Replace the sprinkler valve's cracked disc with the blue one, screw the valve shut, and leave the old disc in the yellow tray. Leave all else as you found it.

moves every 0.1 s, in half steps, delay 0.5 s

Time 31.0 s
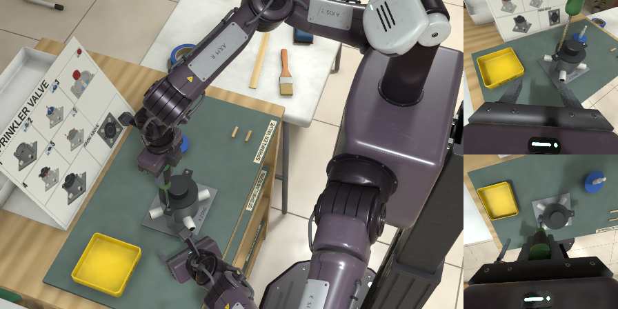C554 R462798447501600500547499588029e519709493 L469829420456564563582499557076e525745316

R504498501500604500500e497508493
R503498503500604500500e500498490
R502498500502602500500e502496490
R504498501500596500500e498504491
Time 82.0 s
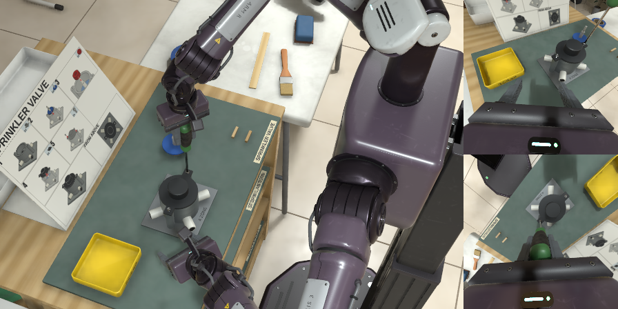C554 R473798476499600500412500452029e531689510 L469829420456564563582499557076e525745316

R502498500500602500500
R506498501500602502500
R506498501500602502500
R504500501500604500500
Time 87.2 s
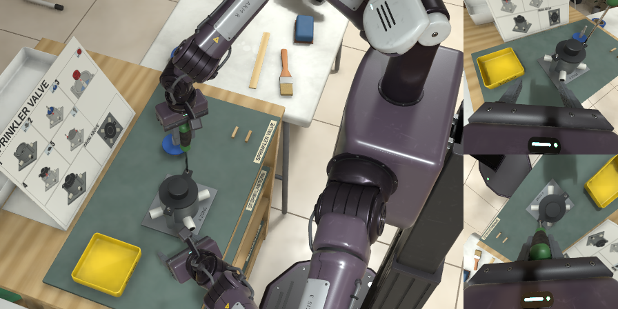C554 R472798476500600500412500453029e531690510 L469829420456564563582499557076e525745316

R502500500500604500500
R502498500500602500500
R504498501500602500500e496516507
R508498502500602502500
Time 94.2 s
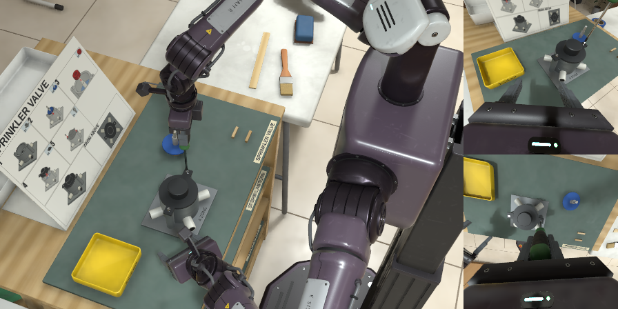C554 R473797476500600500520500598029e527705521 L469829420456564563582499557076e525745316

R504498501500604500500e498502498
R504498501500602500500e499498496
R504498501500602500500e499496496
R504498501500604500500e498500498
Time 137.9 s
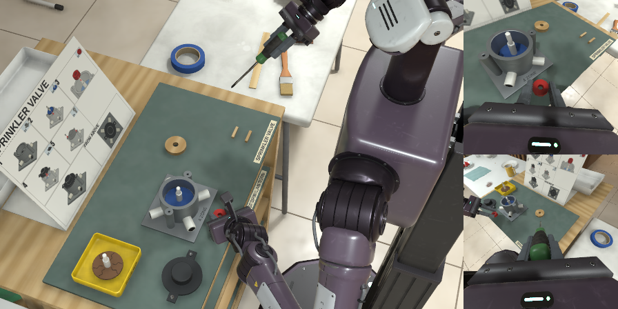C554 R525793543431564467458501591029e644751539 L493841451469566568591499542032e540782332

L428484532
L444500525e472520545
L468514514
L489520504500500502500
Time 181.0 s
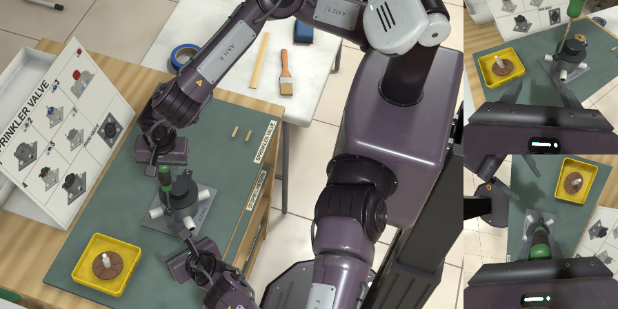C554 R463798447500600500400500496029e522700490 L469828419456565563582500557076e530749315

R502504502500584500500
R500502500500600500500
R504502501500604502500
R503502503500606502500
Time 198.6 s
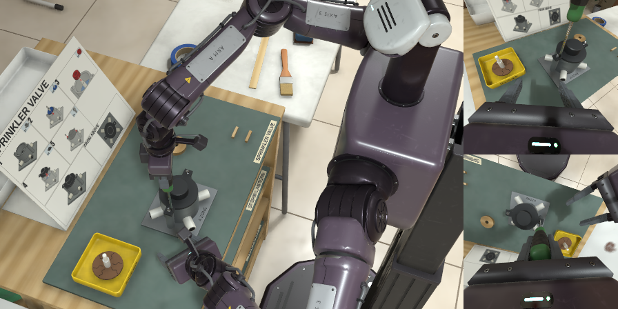C554 R462800447500600500499500400029e518713494 L469828419456565563582500557076e530749315

R503492503500416500500
R505496503500402500500
R503498503500398500500
R503498503500398500500
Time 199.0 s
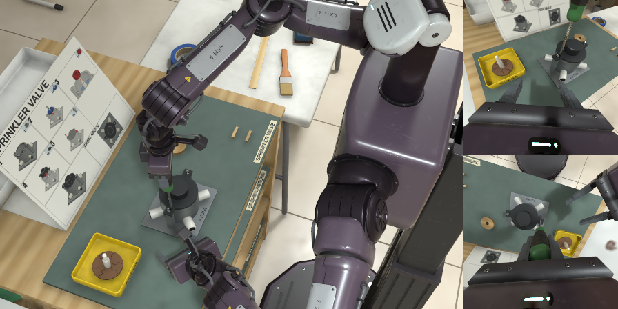C554 R462800447500600500498500400029e518712494 L469828419456565563582500557076e530749315

R504498501500398500500
R504498501500398500500e505488487
R504500501500406500500
R502506502500442500500e497508495
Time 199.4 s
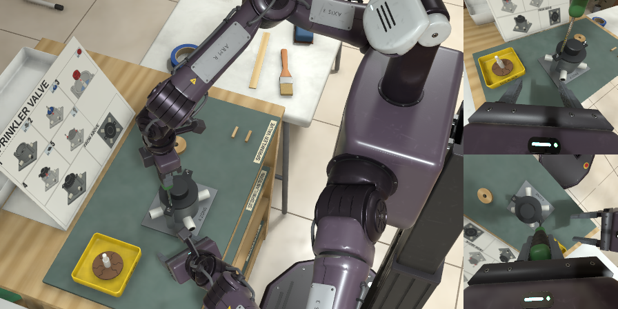C554 R463798447500600500552500415029e520706492 L469828419456565563582500557076e530749315

R504512501500484502500
R504512499500524502500e490530508
R504504501498552502500
R502504500498564500500
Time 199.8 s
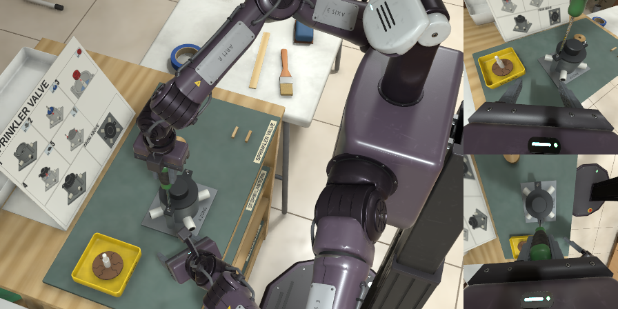C554 R463798447500600500597500477029e521701490 L469828419456565563582500557076e530749315

R502504500498568500500
R504504501498568500500e495516503
R503504503496566499500
R504504499498566500500
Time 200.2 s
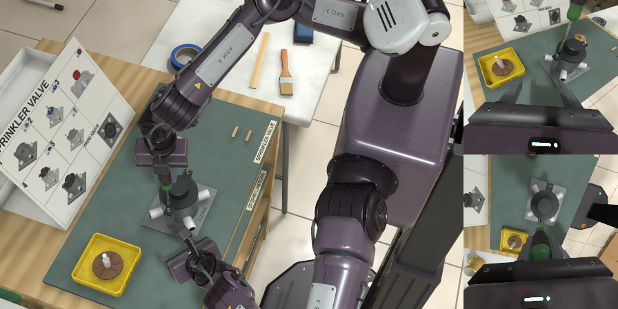C554 R463800447499600502600501494029e520704490 L469828419456565563582500557076e530749315

R504504499498568500500
R504504499498568500500e497518505
R506504501496566499500e499504504
R508504502496566501500
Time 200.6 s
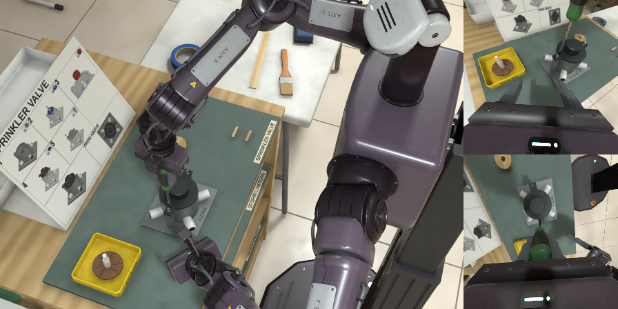C554 R462800447499600502585501448029e519708492 L469828419456565563582500557076e530749315

R507504497498562500500
R507504497498540500500
hold
hold
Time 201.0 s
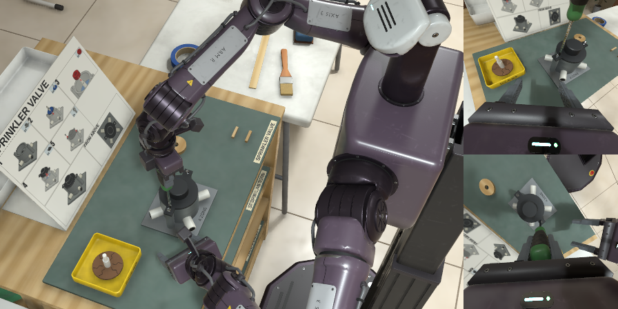C554 R462800448499600502550502414029e518711493 L469828419456565563582500557076e530749315

hold
R504494501496494499500e501490494
R502486500497480497500e506480493
R503486505498448500500e504476489
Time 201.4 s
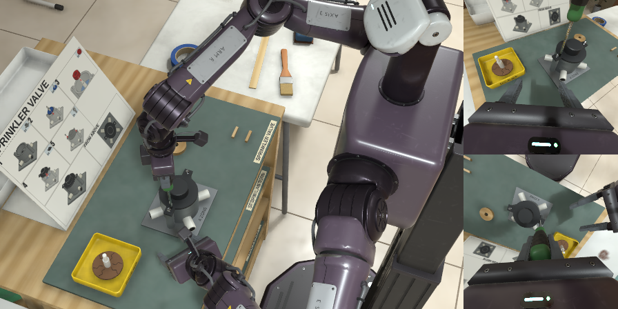C554 R463800447499600502512502401029e518712493 L469828419456565563582500557076e530749315

R503494503500416500500
R503498503500400500500
R503498503500398500500
R504498499502398500500
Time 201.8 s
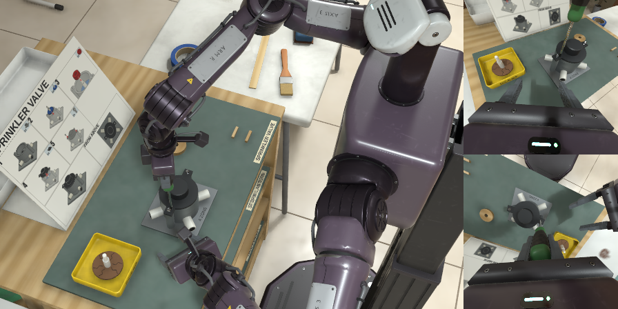C554 R463800447499600501514501401029e518711494 L469828419456565563582500557076e530749315

R504498499502398500500
R504496501500400500500e504488489
R504498501500406500500e500502498
R503508503500442500500
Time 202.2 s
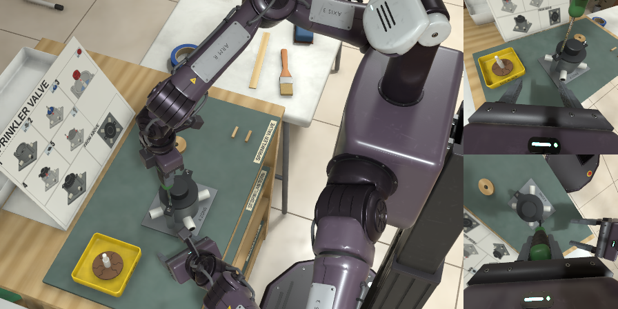C554 R462798447500600500564500423029e520706492 L469828419456565563582500557076e530749315

R503514503500484500500
R503516503500524500500
R502516502500552500500
R502516502500564500500
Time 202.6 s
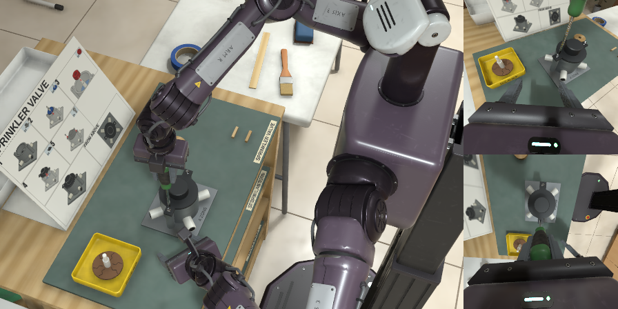C554 R463798447500600501599500490029e521701490 L469828419456565563582500557076e530749315

R503516503500568500500
R503516503500568500500
R503516507498568500500e494522509
R503516507498568500500e495518505
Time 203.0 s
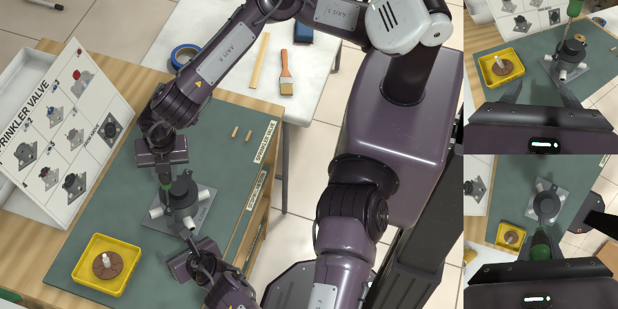C554 R463798447500600501600500508029e521703490 L469828419456565563582500557076e530749315

R505516505500566500500
R506516501502566500500
R506516501502568500500
R507516504500568500500e496512499
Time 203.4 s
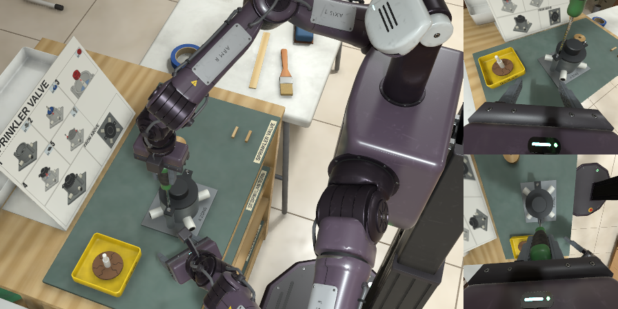C554 R462798447500600501594501466029e519707491 L469828419456565563582500557076e530749315

R507516506498562500500e496510499
R505516503500540498500e498512498
hold
R505516503500504498500
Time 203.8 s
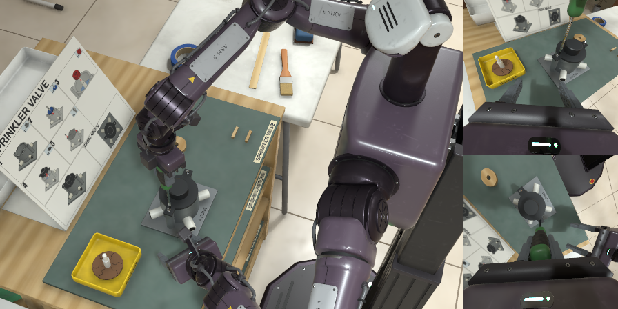C554 R462798447499600500562501422029e519710493 L469828419456565563582500557076e530749315

hold
R505514503500500498500
R505506503500492498500
R505500503500480498500
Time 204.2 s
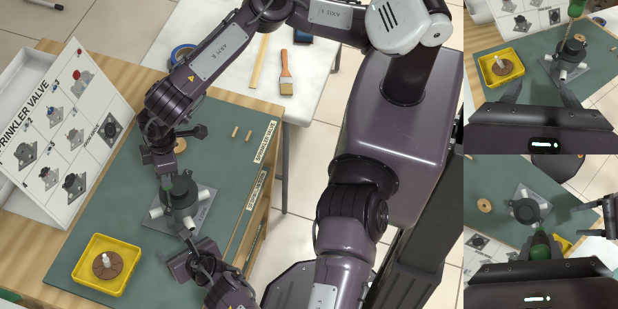C554 R462798447499600500526501403029e518710494 L469828419456565563582500557076e530749315

R509498504500448500500
R507498504500416500500
R508498500502402500500
R504496499502400500500e508472473
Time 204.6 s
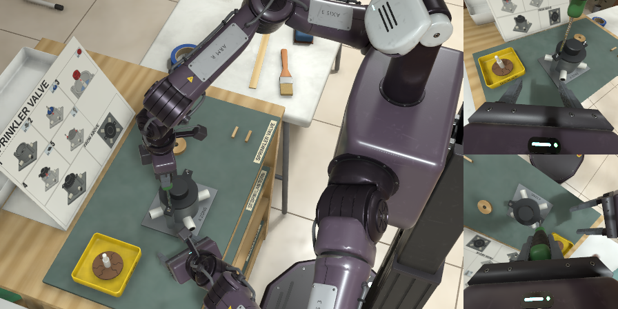C554 R462798447499600500526501403029e518710493 L469828419456565563582500557076e530749315

R503498503500398500500
R502498502500398500500
R503498503500398500500e503492486
R504498501500406500500e499502494
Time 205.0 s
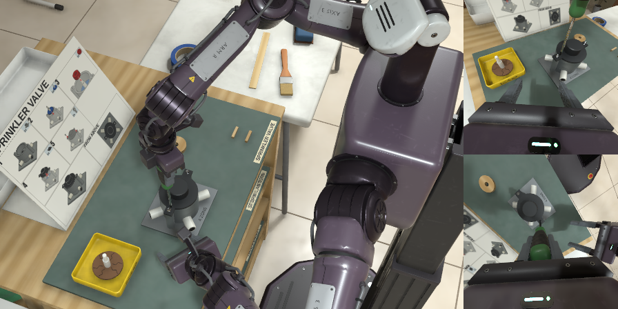C554 R462798448500600500567500426029e519708494 L469828419456565563582500557076e530749315

R504508501500442500500
R502514502500484500500
R502516502500524500500
R502516502500552500500
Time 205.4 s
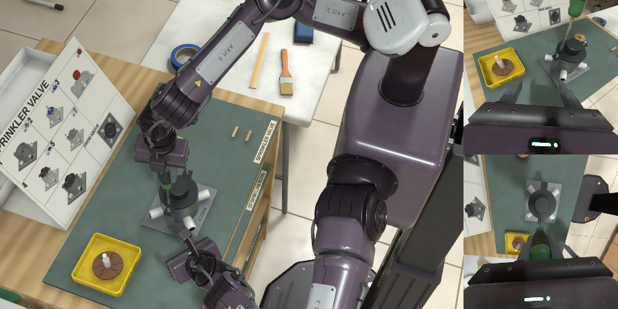C554 R463798447500600501600500494029e521702490 L469828419456565563582500557076e530749315

R502516502500564500500
R502516502500568500500
R505516503500568502500
R505516503500568502500
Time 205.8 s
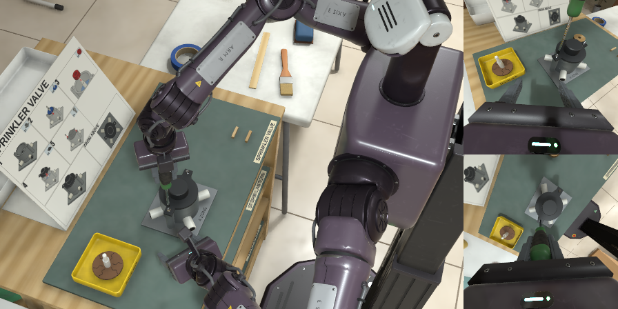C554 R463798447500600500597500526029e521702490 L469828419456565563582500557076e530749315

R503516503500566500500e494520499
R503516503500566500500e495516497
R503516503500566500500e494522501
R505516503500568500500e493526503
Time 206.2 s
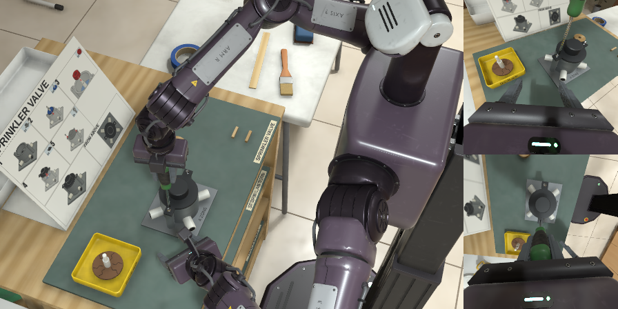C554 R462798447500600501598500480029e520706491 L469828419456565563582500557076e530749315

R505516503500568500500e496518501
R505516503500562500500e497512497
R503516503500540498500e499510496
hold
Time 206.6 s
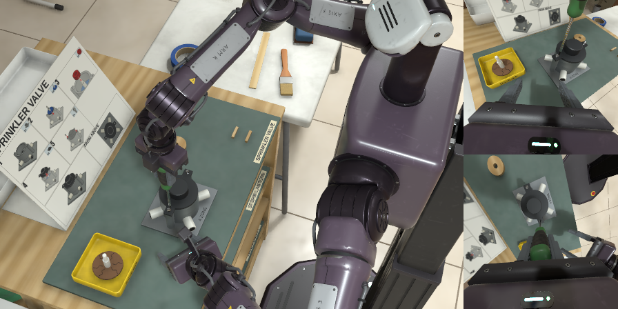C554 R462798447499600500577501436029e519708493 L469828419456565563582500557076e530749315

hold
R507516504500502500500
hold
hold
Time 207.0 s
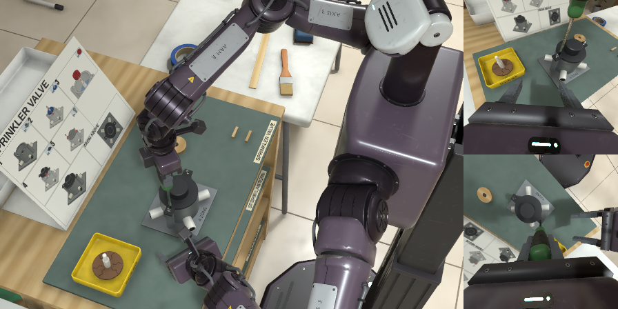C554 R462798447499600501541501409029e518710493 L469828419456565563582500557076e530749315

R505506503500494498500
R505498503500480498500
R505498503500448498500
R505496503500416500500
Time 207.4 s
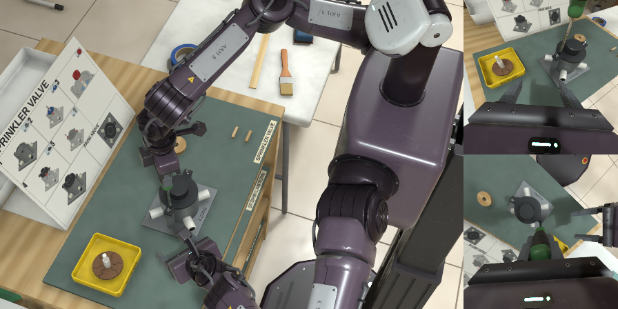C554 R462798447499600500538501408029e518710493 L469828419456565563582500557076e530749315

R506496499502400500500e508474481
R504496499502398500500
R504498501500398500500
R504498501500398500500
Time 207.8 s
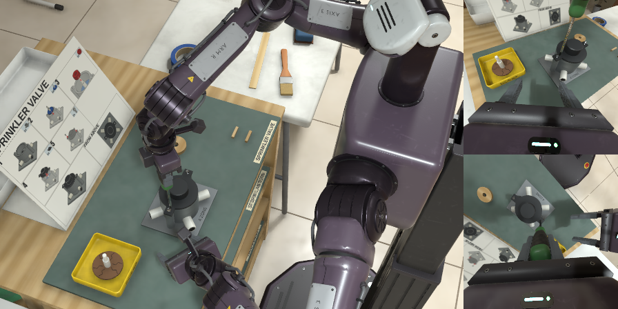C554 R462798447500600500549500413029e519709494 L468828419456565563582500557076e530749315

R503498503500398500500e504488489
R503500503500406500500e499500494
R504508501500442500500
R502514500500484500500e492522498
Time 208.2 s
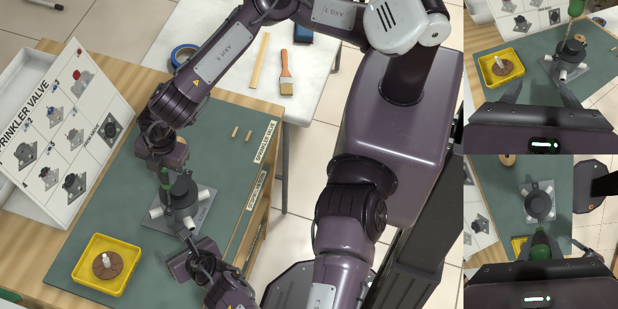C554 R463798447500600501595500470029e520704491 L469828419456565563582500557076e530749315

R502510500498524500500e489532506
R502504500498552500500e490530508
R506504501498564502500
R506504501498568502500
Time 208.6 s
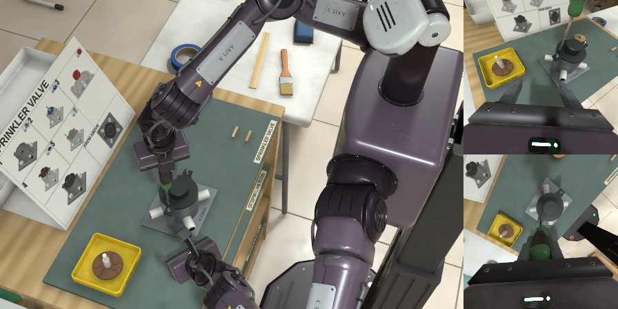C554 R463798447500600501592500539029e521701490 L469828419456565563582500557076e530749315

R504504501498568500500e494520501
R504504501498566498500
R506504499498566500500
R506504499498566500500
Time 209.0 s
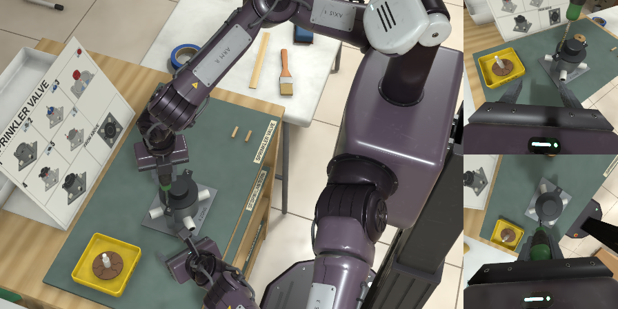C554 R462800447500600501598500518029e520705491 L469828419456565563582500557076e530749315

R506504501496566499500e496516501
R506504501496566499500e498504498
R505504503496568499500
R506504499498562500500e499502494
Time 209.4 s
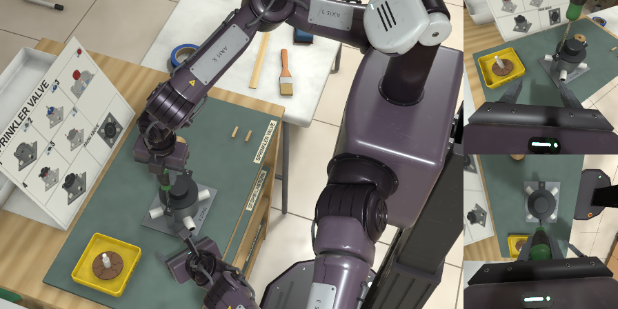C554 R462800447499600502595501469029e519709492 L469828419456565563582500557076e530749315

R504504499498538498500
R505504497498514498500
hold
R506504499
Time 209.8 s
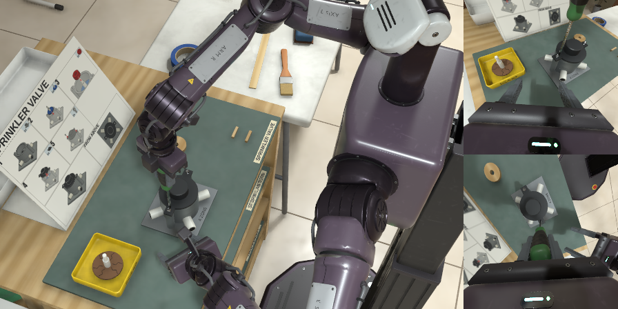C554 R462800448499600501569502428029e518710494 L469828419456565563582500557076e530749315

R506502501496500499500
R508494502496494499500
R505488497498480498500
R502486500498446498500
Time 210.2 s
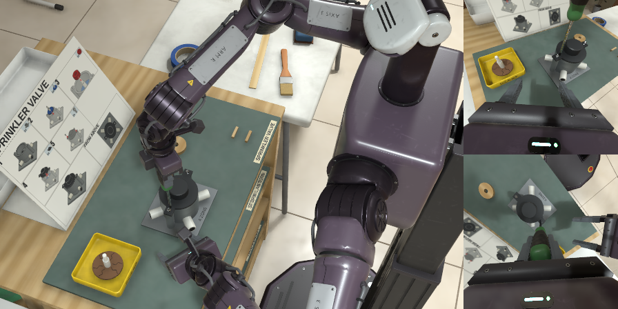C554 R462800447499600502551502414029e518710493 L469828419456565563582500557076e530749315

R506492501500416500500e507474487
R505498503500402500500e510470484
R503498503500398500500
R504498501500398500500
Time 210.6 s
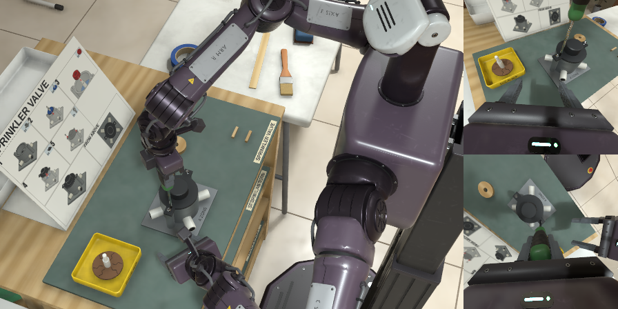C554 R463800448499600501552501415029e518710494 L469828419456565563582500557076e530749315

R502498502500398500500e504488489
R503498503500398500500e501498494
R504500501500406500500e499504496
R504506501500442500500
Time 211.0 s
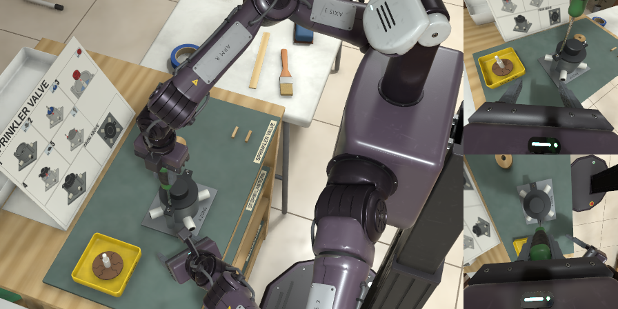C554 R463798447500600501590500455029e520705491 L469828419456565563582500557076e530749315

R502512500500484500500e494518499
R504512499500524500500
R504504501498552500500
R504502501498564500500
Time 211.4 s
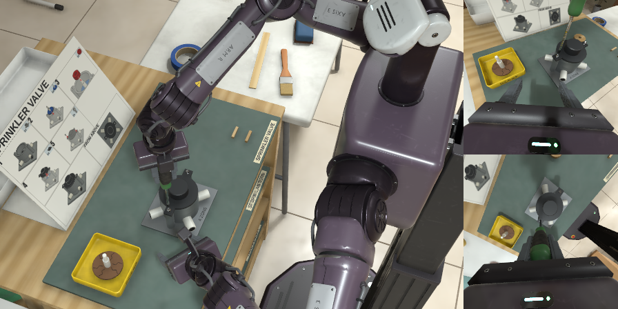C554 R463798447500600501592500540029e521701490 L469828419456565563582500557076e530749315

R506504501498566500500
R506502501498566500500
R506502501498566500500e496514501
R508504502498566500500
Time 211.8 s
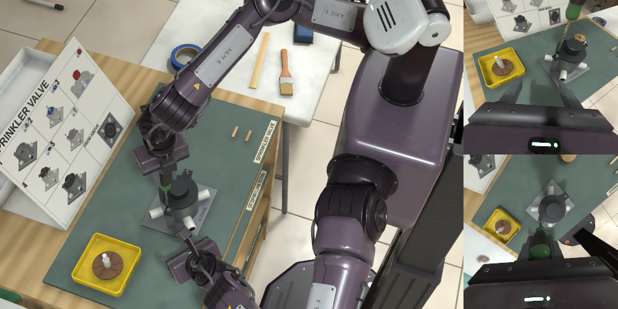C554 R462800447499600502591500543029e520704490 L469828419456565563582500557076e530749315

R508504502498566500500
R505502503497568497500
R503504503497568497500e497512495
R504504501498566500500
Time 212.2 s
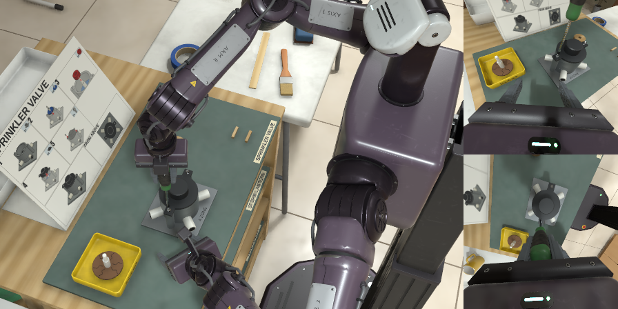C554 R462800447499600501600501501029e519708492 L469828419456565563582500557076e530749315

R506504501498560500500e497508495
R506504501498538500500
hold
R504504501498504498500
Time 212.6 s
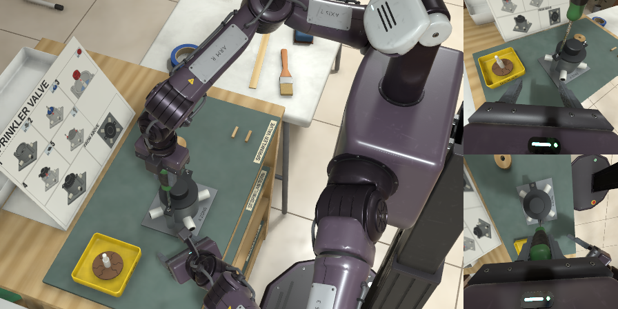C554 R462800447499600501585501448029e518711494 L469828419456565563582500557076e530749315

hold
hold
R506504501498528500500e499502496
R506504501498554500500
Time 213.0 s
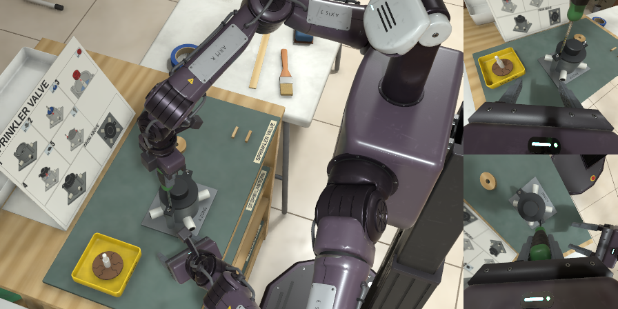C554 R462800447499600501563502422029e518711494 L469828419456565563582500557076e530749315

R504504501498564500500e498506498
R504504501498566500500e499502496
R504504501498566500500
R504504501498564500500
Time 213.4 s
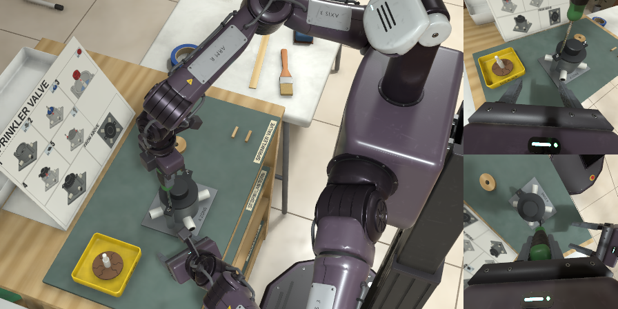C554 R462800447500600501560501420029e518711493 L469828419456565563582500557076e530749315

R504504501498564500500
R508504502498562502500
R508504502498540502500
R504504501498514500500
